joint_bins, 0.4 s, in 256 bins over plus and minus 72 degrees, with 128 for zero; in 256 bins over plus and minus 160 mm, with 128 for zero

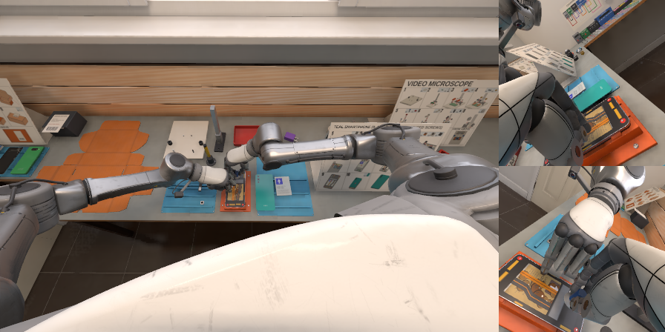R joints 33 49 -68 121 46 -45 5, 463 -80 84, -3 5 -100, 32 95 4, 4, tips 17 38 133, 26 58 135, 6 59 134, -11 40 68. L joints 51 37 -94 86 -44 30 81, 415 -30 53, -10 -29 -95, 30 90 -31, 0, tips 23 -48 87, 19 -52 135, 6 -47 80, -11 -44 71. Torso joints 824. Base. Head -18 60. Camera 119 -21 743, 47 -15 -87, -31 -95 0

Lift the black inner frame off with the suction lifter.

126 126 127 124 126 131 126 0 128 128 128 128 128 128 128 128 128 128 128 128 127 127 128 126 128 129 126 0 128 128 128 128 128 128 128 128 128 128 128 128 128 128 128 128 128 128
